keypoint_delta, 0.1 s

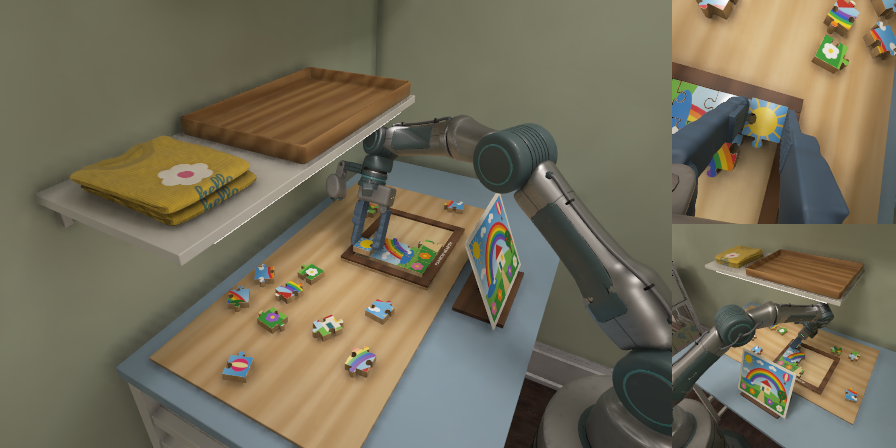R 48 642 928, -25 88 -41, -85 0 52, 44. Base. Camera 694, -1 54 84, 100 1 0

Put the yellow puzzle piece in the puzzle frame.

R501501502492499504508499494 B500500500
